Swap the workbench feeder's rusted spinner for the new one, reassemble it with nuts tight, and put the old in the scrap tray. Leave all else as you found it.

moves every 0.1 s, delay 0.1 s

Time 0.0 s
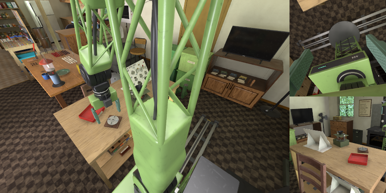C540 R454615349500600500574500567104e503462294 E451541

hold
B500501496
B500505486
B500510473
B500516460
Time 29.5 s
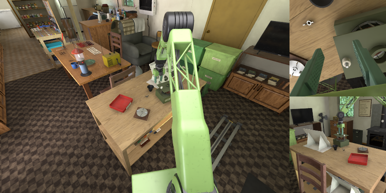C543 R539673492500600500588500547054e543532407 E492543

R550494508
R550495507
R549496507
R547498507
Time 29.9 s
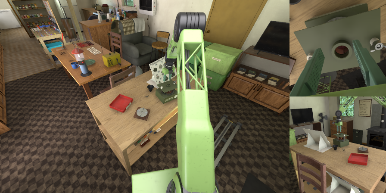C543 R561671496500600500588500547054e556534407 E492543

R542499506
R529504504
R514509502
R504507501
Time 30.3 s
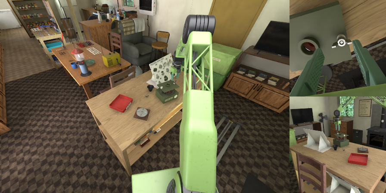C543 R576672498500600500588500547054e564537409 E492543

R501501500
hold
hold
hold
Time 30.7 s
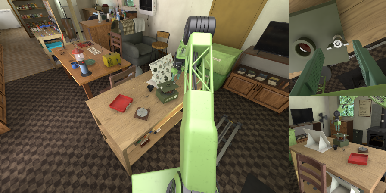C543 R577672498500600500588500547054e564537409 E492543

hold
R500505501
R500511501
R499512501
R499510500
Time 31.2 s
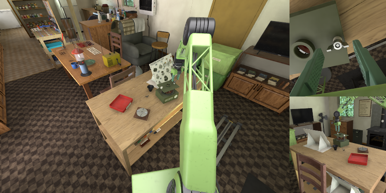C543 R577675498500600500588500547054e564539410 E492543

R500506500
hold
hold
R500500500500500500476
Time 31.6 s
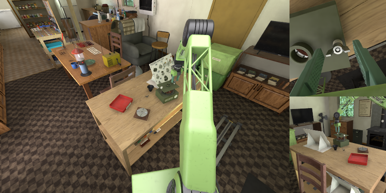C543 R577677499500600500588500547054e564540411 E492543

hold
hold
hold
hold
